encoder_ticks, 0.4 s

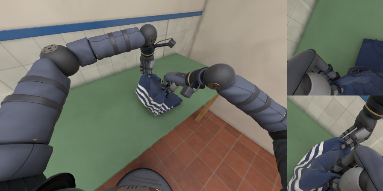R joints 67 43 -52 127 -119 71 -149, 483 -54 204, 20 19 -96, 68 68 28, 1, tips 16 38 126, 22 53 127, 4 54 127, -13 48 122, -28 49 109. L joints 103 17 -90 75 82 -86 62, 609 34 202, -26 -1 -97, -96 -6 26, 1, tips 14 -34 125, 20 -51 126, 1 -50 127, -13 -48 122, -28 -49 110. Torso joints 608. Head 7 46. Camera 131 10 521, 69 8 -72, 12 -99 0
2811,2538,1455,3492,699,2859,351,1,16,38,126,22,53,127,4,54,127,-13,48,122,-28,49,109,3219,2237,1019,2906,2977,1068,2758,1,14,-34,125,20,-51,126,1,-50,127,-13,-48,122,-28,-49,110,608,2127,2568

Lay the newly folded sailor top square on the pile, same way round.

2788,2568,1460,3473,711,2823,308,0,19,75,107,19,31,117,4,41,121,-13,47,122,-28,50,109,3203,2199,1015,2852,2966,1082,2744,0,19,-72,107,19,-31,117,5,-39,120,-13,-47,122,-28,-49,110,608,2127,2568
